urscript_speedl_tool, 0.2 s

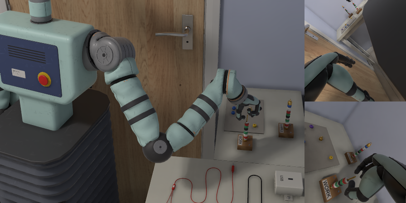R 277 989 1305, 0 100 0, 94 0 34, 11, tips 14 23 90, 14 56 92, 5 37 58. L -328 1021 1592, 0 100 0, -100 0 0, 81, tips 13 10 103, 18 -89 104, 3 -90 105. Base. Camera 1102, -2 57 82, 100 4 0

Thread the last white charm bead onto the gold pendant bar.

speedl(in_tool([0.000, 0.000, 0.000, 0.00, 0.00, 0.00]), a=5) # right
rq_move(217) # right
set_thumb([0.000, 0.000, 0.000]) # right
set_index([0.000, 0.000, 0.000]) # right
set_middle([0.000, 0.000, 0.007]) # right
speedl(in_tool([0.000, 0.000, 0.000, 0.00, 0.00, 0.00]), a=5) # left
rq_move(0) # left
set_thumb([0.000, 0.000, 0.000]) # left
set_index([0.000, 0.000, 0.000]) # left
set_middle([0.000, 0.000, 0.000]) # left
set_base([0.000, 0.000, 0.00])
